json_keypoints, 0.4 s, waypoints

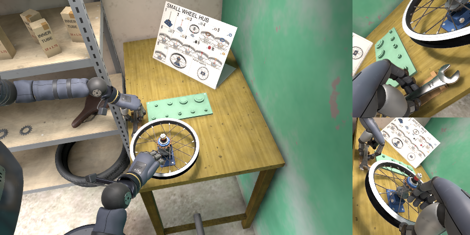R 409 161 110, 18 29 -94, 51 79 34, 40, tips 15 20 124, 21 75 125, 4 74 126, -12 75 122, -27 77 109. L 374 451 24, 1 0 -100, -100 6 -1, 13, tips 15 -32 124, 23 -59 125, 6 -60 125, -10 -40 58, -21 -40 53. Base. Camera 475 -289 897, 6 63 -77, 98 -17 -6
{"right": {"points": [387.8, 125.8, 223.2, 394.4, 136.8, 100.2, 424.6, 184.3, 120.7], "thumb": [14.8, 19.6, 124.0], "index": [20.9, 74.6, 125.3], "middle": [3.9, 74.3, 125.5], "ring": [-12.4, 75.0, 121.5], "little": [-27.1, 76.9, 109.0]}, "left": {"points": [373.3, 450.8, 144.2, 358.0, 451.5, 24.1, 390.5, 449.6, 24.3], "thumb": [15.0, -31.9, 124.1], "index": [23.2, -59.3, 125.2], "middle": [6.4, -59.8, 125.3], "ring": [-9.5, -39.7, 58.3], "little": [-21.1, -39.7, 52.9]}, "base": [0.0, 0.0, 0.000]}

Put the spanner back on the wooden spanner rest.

{"right": {"points": [387.8, 125.5, 223.3, 394.2, 136.4, 100.3, 424.7, 184.2, 120.8], "thumb": [14.9, 18.7, 124.3], "index": [20.9, 74.8, 125.2], "middle": [4.0, 74.0, 125.2], "ring": [-12.3, 74.4, 121.5], "little": [-27.1, 77.1, 109.0]}, "left": {"points": [365.2, 459.7, 199.2, 356.2, 460.0, 79.1, 376.2, 458.8, 79.3], "thumb": [15.9, -41.9, 121.5], "index": [22.7, -55.0, 124.1], "middle": [6.0, -54.9, 123.3], "ring": [-10.5, -42.5, 55.9], "little": [-21.1, -40.6, 51.1]}}
